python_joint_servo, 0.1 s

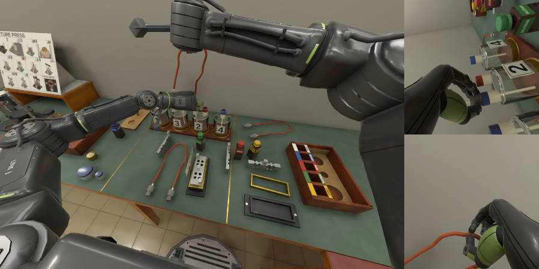R joints 116 -3 -88 76 36 -69 81, 592 170 410, 69 17 -71, 69 15 71, 0, tips 17 33 108, 19 51 109, 7 45 63, -10 43 56, -22 42 51. L joints 76 56 -77 97 103 -23 -87, 619 168 164, 86 -14 -49, 9 99 -12, 15, tips 15 -30 125, 24 -59 126, 7 -61 125, -10 -42 56, -22 -42 51. Torso joints 318. Base. Head 13 45. Camera 103 20 509, 69 15 -71, 22 -98 0
right.servo_j([2.022, -0.060, -1.534, 1.322, 0.628, -1.206, 1.407])
right.gripper.move(0.000)
right.move_thumb(0.017, 0.033, 0.108)
right.move_index(0.019, 0.051, 0.109)
right.move_middle(0.007, 0.045, 0.063)
right.move_ring(-0.010, 0.043, 0.056)
right.move_little(-0.022, 0.042, 0.051)
left.servo_j([1.330, 0.976, -1.346, 1.694, 1.792, -0.393, -1.520])
left.gripper.move(0.015)
left.move_thumb(0.015, -0.030, 0.125)
left.move_index(0.024, -0.059, 0.126)
left.move_middle(0.007, -0.061, 0.125)
left.move_ring(-0.010, -0.042, 0.056)
left.move_little(-0.022, -0.042, 0.051)
torso.move(0.318)
base.move(0.000, 0.000, 0.000)
head.move(0.219, 0.785)

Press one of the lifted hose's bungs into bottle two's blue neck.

right.servo_j([2.024, -0.056, -1.533, 1.332, 0.628, -1.211, 1.410])
right.move_thumb(0.018, 0.041, 0.103)
right.move_index(0.021, 0.043, 0.103)
right.move_middle(0.006, 0.045, 0.063)
right.move_little(-0.021, 0.041, 0.051)
left.servo_j([1.339, 0.976, -1.352, 1.700, 1.775, -0.390, -1.500])
left.gripper.move(0.000)
left.move_thumb(0.017, -0.055, 0.115)
left.move_index(0.021, -0.045, 0.121)
left.move_middle(0.006, -0.049, 0.119)
left.move_ring(-0.011, -0.042, 0.056)
left.move_little(-0.021, -0.042, 0.051)
head.move(0.216, 0.785)
